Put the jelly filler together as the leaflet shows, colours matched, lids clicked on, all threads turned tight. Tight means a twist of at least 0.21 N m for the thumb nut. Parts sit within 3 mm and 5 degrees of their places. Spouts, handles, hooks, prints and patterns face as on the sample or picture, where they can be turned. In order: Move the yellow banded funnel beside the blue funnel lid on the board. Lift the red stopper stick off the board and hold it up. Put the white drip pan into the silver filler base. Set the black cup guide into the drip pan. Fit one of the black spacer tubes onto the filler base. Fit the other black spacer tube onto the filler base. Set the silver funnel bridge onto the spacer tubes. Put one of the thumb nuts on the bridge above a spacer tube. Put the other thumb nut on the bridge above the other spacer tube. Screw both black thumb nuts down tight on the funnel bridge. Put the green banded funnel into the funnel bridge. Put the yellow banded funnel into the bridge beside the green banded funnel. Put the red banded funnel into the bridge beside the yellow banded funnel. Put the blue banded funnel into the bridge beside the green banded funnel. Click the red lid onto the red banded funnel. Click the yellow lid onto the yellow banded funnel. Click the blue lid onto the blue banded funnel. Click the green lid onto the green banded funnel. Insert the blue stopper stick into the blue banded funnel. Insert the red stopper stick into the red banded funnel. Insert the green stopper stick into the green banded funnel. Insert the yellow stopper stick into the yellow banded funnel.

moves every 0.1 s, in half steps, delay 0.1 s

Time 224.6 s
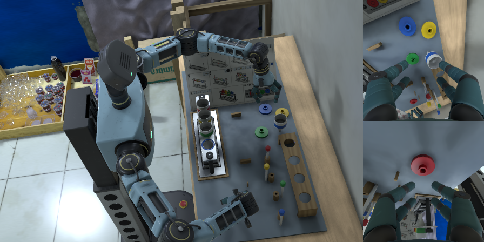C553 R499886438482585550406499467030t518477631i519523631m481524631r481476631e454804370 L544863543516595475596479482058t518537631i519463631m481463631r481536631e464812587

L520508473487452509500
L520508475487450509500
L522508475487450509500
L522508475485450511500
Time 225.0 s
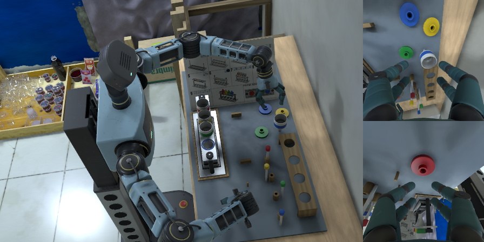C553 R499886438482585550406499467030t518477631i519523631m481524631r481476631e454804370 L548864539518595473598483506058t518537631i519463631m481463631r481536631e466813583

L522508475485452511500
L522508475485452511500
L522508475485452511500
L520506475485454511500
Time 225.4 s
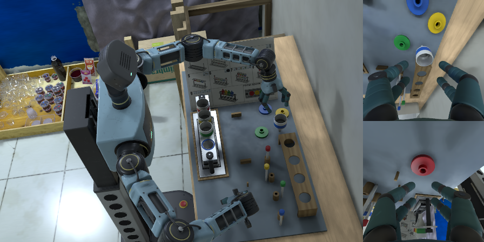C553 R499886438482585550406499467030t518477631i519523631m481524631r481476631e454804370 L552866534519594470593492536058t518537631i519463631m481463631r481536631e469813578

L518510477487456511500
L515516479489464509500
L511526487492472505500
L507538492
